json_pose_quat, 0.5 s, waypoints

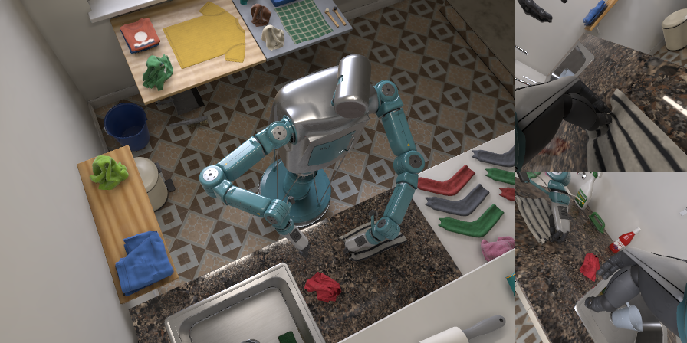R 455 -337 1103, 0 0 -100, 93 38 0, 51, tips 15 14 124, 21 80 126, 4 80 125. L 529 -104 928, 0 -3 -100, 0 100 -3, 0, tips 15 -36 124, 22 -49 125, 4 -48 125. Base. Camera 683 -643 2539, -35 19 -92, 41 91 3
{"right": {"position": [0.455, -0.337, 1.103], "rotation": [0.000, -0.558, -0.830, 0.001], "gripper": 0.051, "thumb": [0.015, 0.014, 0.124], "index": [0.021, 0.080, 0.126], "middle": [0.004, 0.080, 0.125]}, "left": {"position": [0.529, -0.104, 0.928], "rotation": [0.001, 0.002, 1.000, -0.013], "gripper": 0.000, "thumb": [0.015, -0.036, 0.124], "index": [0.022, -0.049, 0.125], "middle": [0.004, -0.048, 0.125]}, "base": [0.000, 0.000, 0.000]}

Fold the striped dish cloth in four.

{"right": {"gripper": 0.052, "thumb": [0.015, 0.013, 0.124]}, "left": {"position": [0.529, -0.089, 0.957], "rotation": [0.002, 0.003, 0.999, -0.044], "thumb": [0.022, -0.083, 0.094], "index": [0.016, -0.017, 0.104], "middle": [0.005, -0.031, 0.115]}}
